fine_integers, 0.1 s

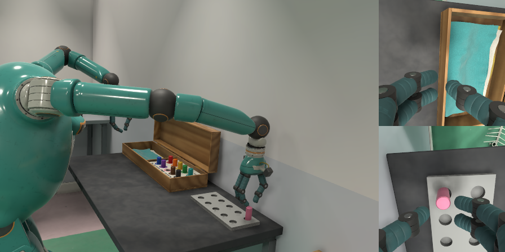R 606 -492 79, 1 2 -100, -100 1 -1, 28, tips 0 -23 146, 12 22 146, -12 22 147. L 437 273 157, 26 0 -97, 97 -1 26, 8, tips 0 13 145, 12 -13 147, -12 -12 147. Base. Camera -85 -1286 508, 49 85 -19, 87 -48 6
60618,-49199,7885,-21986,22158,71,2770,0,-2279,14559,1152,2232,14634,-1151,2169,14660,43734,27284,15693,20891,20756,2686,827,0,1300,14522,1151,-1275,14706,-1152,-1198,14663,0,0,0

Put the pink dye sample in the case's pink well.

60594,-49254,7920,-21976,22154,37,2794,0,-2289,14557,1152,2241,14629,-1152,2226,14645,43710,27303,15702,20887,20753,2688,859,0,1327,14531,1151,-1263,14710,-1151,-1169,14683,0,2,1
